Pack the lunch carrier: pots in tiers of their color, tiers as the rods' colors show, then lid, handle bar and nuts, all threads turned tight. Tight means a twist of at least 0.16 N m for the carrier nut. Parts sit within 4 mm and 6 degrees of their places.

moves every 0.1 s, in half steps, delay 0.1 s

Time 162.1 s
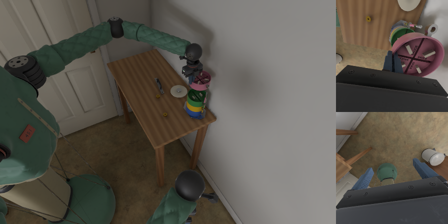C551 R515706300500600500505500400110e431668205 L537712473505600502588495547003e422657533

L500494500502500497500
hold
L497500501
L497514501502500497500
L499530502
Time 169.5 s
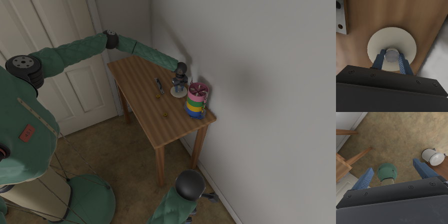C551 R515707300500600500505500400110e431668206 L525782527500600500592500539038e406682541

L499432497e510474499
L498408496
L500382496500498500500
L501378494500496500500
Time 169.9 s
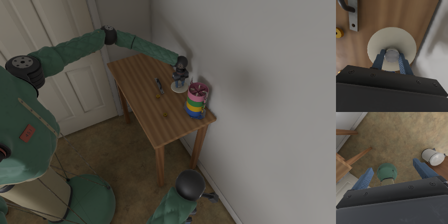C551 R515707300500600500505500400110e431668206 L525767527500600501592500539038e404676544

L504372493e513460498
L507378492500498500500
L511376488500498500500
L516382484501496503500
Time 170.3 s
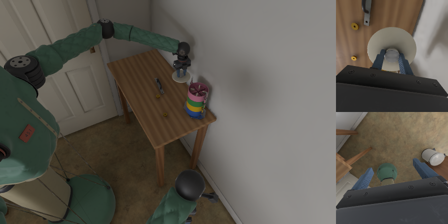C551 R515706300500600500505500400110e431668206 L527740526501600500591499541038e402666546

L526386478e545466475
Re512502511 L536398470500498500500
Re512498511 L550428462501498498500e569484457
L560462449501498498500e582498446
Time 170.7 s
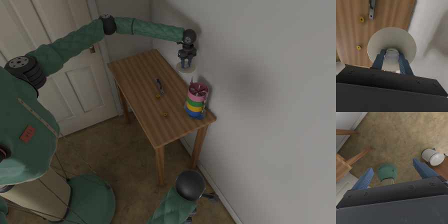C551 R515706300500600500505500400110e431668206 L534717521500600500590500544038e407658544

L563492430500496500500
L566490409
L547496395500498500500
L525496389501498498500e564504445
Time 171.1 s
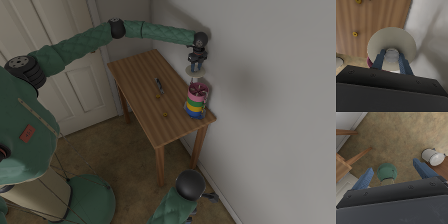C551 R516707300500600500505500400110e431668206 L549715504500600500589500545038e422658533

L511496398501498498500e550502453
L504496417e543506458
L501502443
L500506468
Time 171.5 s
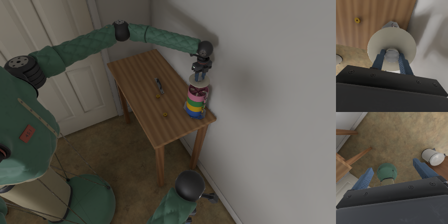C551 R515706300500600500505500400110e431668205 L551716484500600501589499546038e429658526

hold
L498500499
L497496501
L496496500500498500500
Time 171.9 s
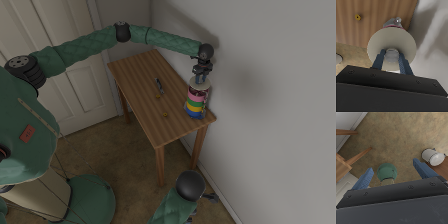C551 R515707300500600500505500400110e431668206 L552717481500600501589500546038e431658525

hold
L497496501500500500500
L498498499
L497508501
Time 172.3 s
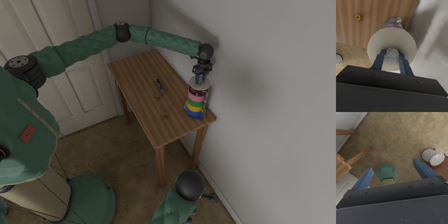C551 R515707300500600500505500400110e431668205 L552717481500600501588500547038e431659525

L498522503
L498538503
L499548502
L499544502
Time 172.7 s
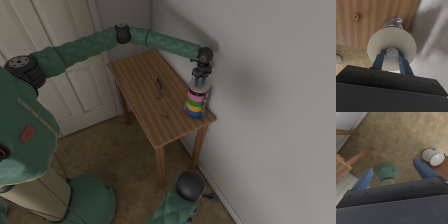C551 R515707300500600500505500400110e431668206 L552724482500600501588500547038e431661525

L497534501e515518481
L497520501e518512481
L496510500e514512483
L496506500e518512481
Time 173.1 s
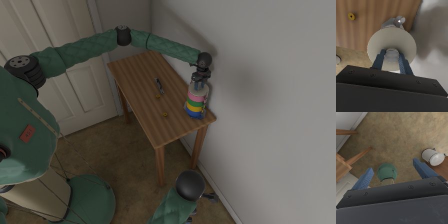C551 R515707300500600500505500400110e431668206 L552731482500600501588500547038e431664524

Le518506481
hold
hold
L497496501
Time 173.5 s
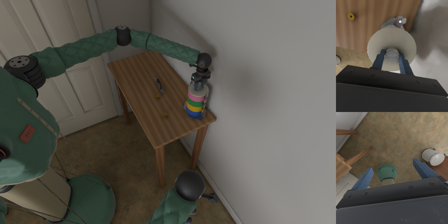C551 R515707300500600500505500400110e431668206 L552732482500600501588500547038e431664524

hold
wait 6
L496496500500500500520
hold
hold
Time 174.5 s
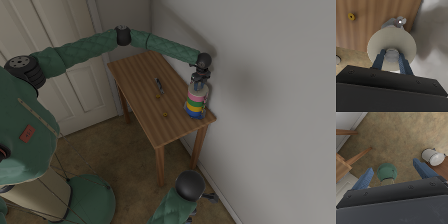C551 R515707300500600500505500400110e431668206 L552732482500600501588500547040e431664524

L498496499
hold
L498488499
L498476499
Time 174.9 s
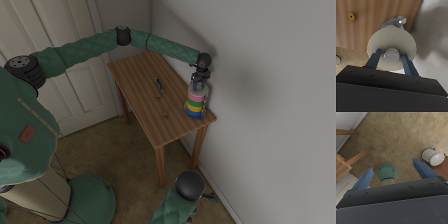C551 R515707300500600500505500400110e431668206 L552732482500600501588500547058e431664524

L489456507
L474438522500502500474
L449438544
L425460565498504499500e451488545
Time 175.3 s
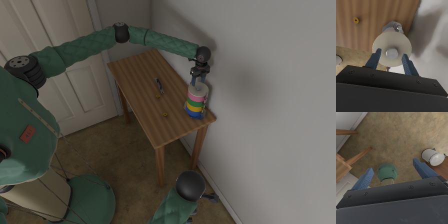C551 R515707300500600500505500400110e431668206 L548722485500600501589500546053e428661527

L413478579498504499500e431492555
L407490585499504502500e425500554
L407498585499506502500e425506549
L411500582e423504545
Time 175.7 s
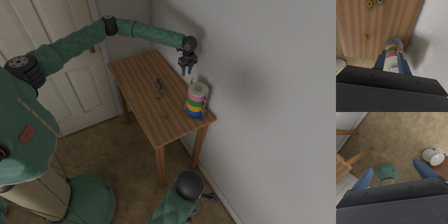C551 R515706300500600500505500400110e431668205 L529718502500600500590500543032e410658541

L411500582500504500500e426504540
L409498581502506501500e423504537
L411506578e426506531
L411520578499504502500e426504529
